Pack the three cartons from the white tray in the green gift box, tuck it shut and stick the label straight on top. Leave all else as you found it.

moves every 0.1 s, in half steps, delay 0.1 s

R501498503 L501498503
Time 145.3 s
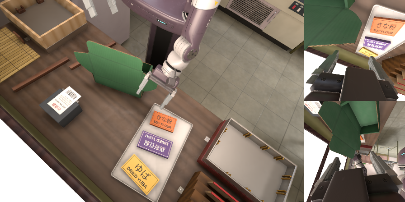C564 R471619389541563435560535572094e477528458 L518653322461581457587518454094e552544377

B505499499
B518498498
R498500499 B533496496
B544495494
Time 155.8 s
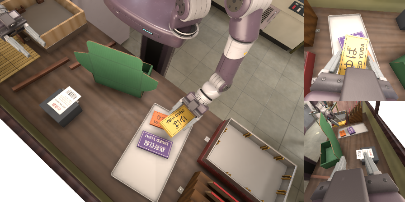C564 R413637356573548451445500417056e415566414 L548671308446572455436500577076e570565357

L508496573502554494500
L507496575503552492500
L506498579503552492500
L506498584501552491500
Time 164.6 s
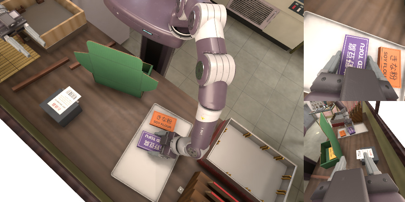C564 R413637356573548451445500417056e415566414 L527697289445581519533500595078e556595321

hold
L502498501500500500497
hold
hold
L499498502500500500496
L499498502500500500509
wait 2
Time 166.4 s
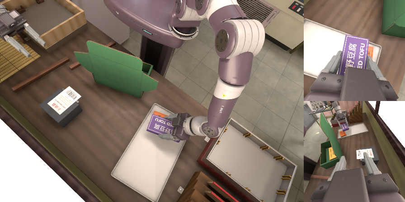C564 R413637356573548451445500417056e415566414 L537679306445581518532501595075e562574329

L535474604503500499500
L532480606
L530484608
L532484606
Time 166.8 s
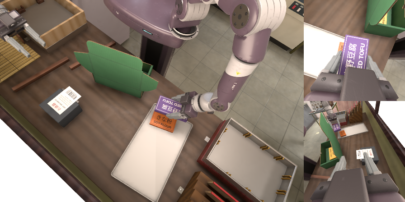C564 R413637356573548451445500417056e415566414 L544674327445581518531500595075e569563339

L530484608
L528486604502500501500
L523488586
L516490565501500498500
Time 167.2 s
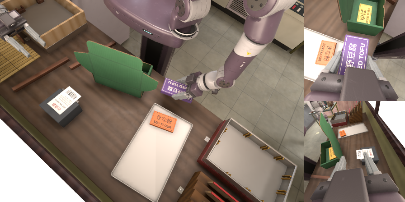C564 R413637356573548451445500417056e415566414 L550671348444581517530501595075e576557349

L510494536
L503498514
hold
hold
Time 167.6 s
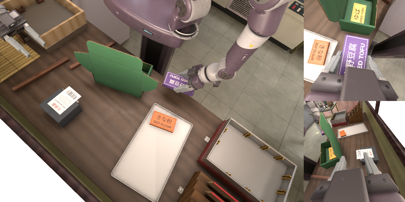C564 R413637356573548451445500417056e415566414 L552670354445582518531500595075e578555353

hold
hold
L477498509
L449498518
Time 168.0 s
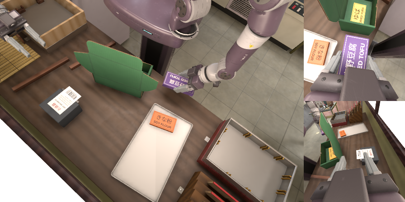C564 R413637356573548451445500417056e415566414 L552670354445581518531500595075e579555353

L420496525
Re500498500 L402496530e426498505
Re500496500 L394496534e413500513
L393496536
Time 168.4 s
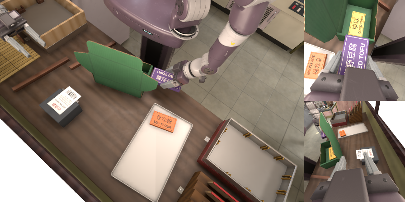C564 R413637356573548451445500417056e415566414 L534671359446582518531499595075e567554353

L395496537
L395496537499500504500
L394496534
L395498533
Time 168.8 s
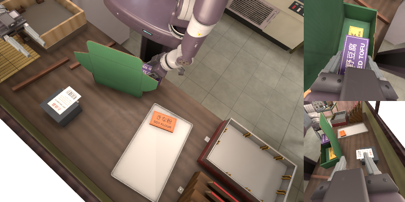C564 R413637356573548451445500417056e415566414 L514671366446582518531499595075e547554358

L401516532
L415538529
L446566519
L478584507
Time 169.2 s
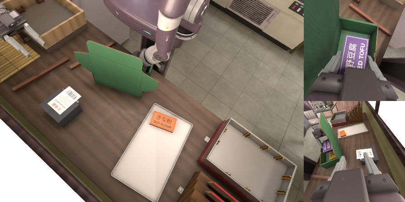C564 R413637356573548451445500417056e415566414 L494675372445582518531500595075e528558364

L497574501
Re500500500 L504554501e493556493
Re500498500 L504530501e500534500
L503516502500498500513
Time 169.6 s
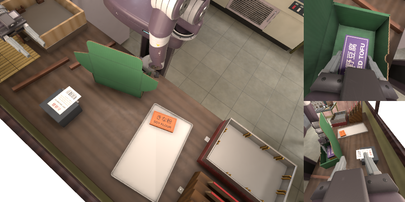C564 R413637356573548451445500417056e415566414 L491691373445581518531500595075e523574361

L502506501
L502502501500500500500
hold
hold
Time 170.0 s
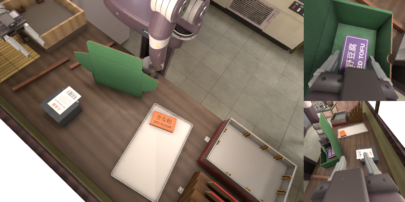C564 R413637356573548451445500417056e415566414 L491693373445581518530500595088e522576361

hold
L502474501
L502448501
L506422499
L514410497
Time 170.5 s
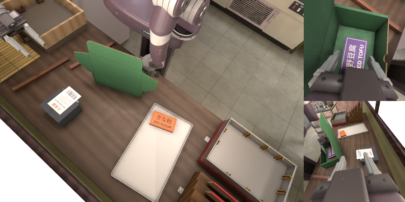C564 R413637356573547451445500417056e415566414 L491687373445581518530500595088e524571362

L541420489
L568442481
L590470474
L601490470
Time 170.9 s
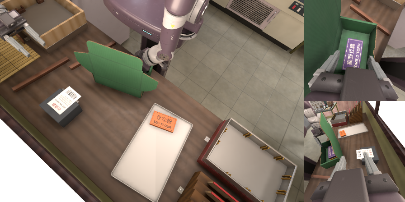C564 R413637357573547451445500417056e415566414 L497673371445581517530500595088e534555364

L605500470
L605502470
L605502470499500497500
L601504465
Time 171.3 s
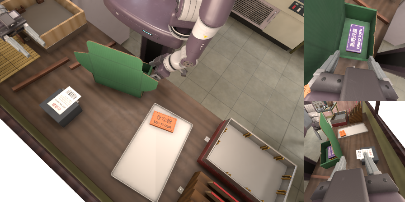C564 R413637356573547451445500417056e415566414 L517670365444581518530500595088e553554355

L590510453
L579514438501502498497
L556522422501502498496
L532528410
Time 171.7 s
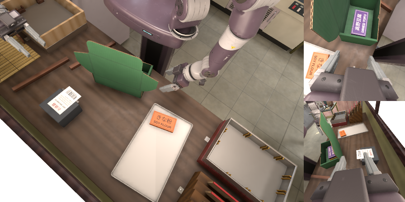C564 R413637356573548451445500417056e415566414 L536671356444581518530500595087e569556350

L509530405
L493532403
L482532403
L480532409
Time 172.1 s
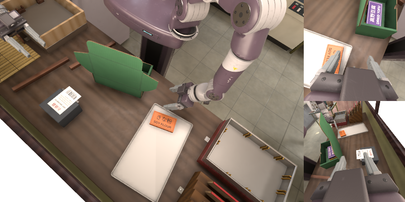C564 R413637356573548451445500417056e415566414 L541678334444581519531499595084e569564339

L483526423
L487518445
L493508471
L498502492
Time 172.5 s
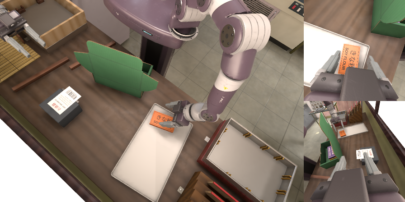C564 R413637356573548451445500417056e415566414 L538684318445581519532499595084e565572332

hold
hold
L501516498498500499500
L501534496
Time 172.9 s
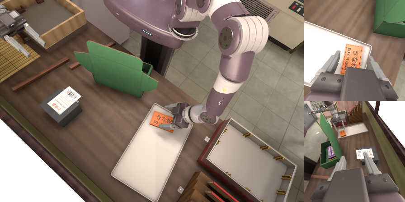C564 R413637356573548451445500417056e415566414 L537684317445581519531499595084e565573331

L501540498
L500536500
L501532503500500500500
L501528503
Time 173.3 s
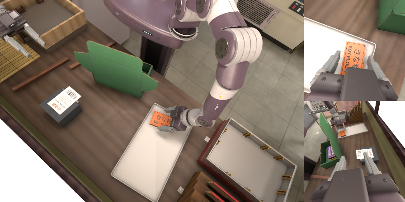C564 R413637356573548451445500417056e415566414 L537692316445581519531500595084e565580329

L501516503
hold
hold
L501498503500500500497
